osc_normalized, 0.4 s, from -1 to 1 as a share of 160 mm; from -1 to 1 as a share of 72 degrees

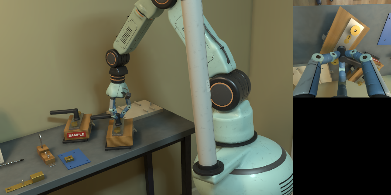R 453 92 109, 5 7 -100, 69 72 9, 15, tips 0 -14 145, 14 8 146, -15 8 146. Base. Camera -555 888 654, 68 -65 -35, -71 -70 -6

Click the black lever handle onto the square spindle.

[0.001, 0.000, -0.075, 0.000, 0.000, 0.000, 0.99, 0.000, 0.000, 0.000, 0.011, -0.015, -0.001, -0.006, -0.004, 0.000, 0.000, 0.000, 0.000]
